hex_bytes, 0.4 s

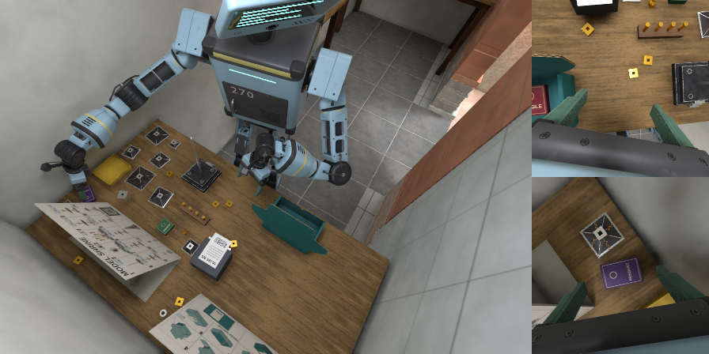R -711 1033 530, -29 94 -17, -54 -2 84, 110. L -16 955 522, -27 94 -21, -64 -2 77, 100. Base. Camera 1116, 5 86 50, 100 -6 0

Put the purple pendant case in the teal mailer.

76981A996800800800002800800800800800800164800800800
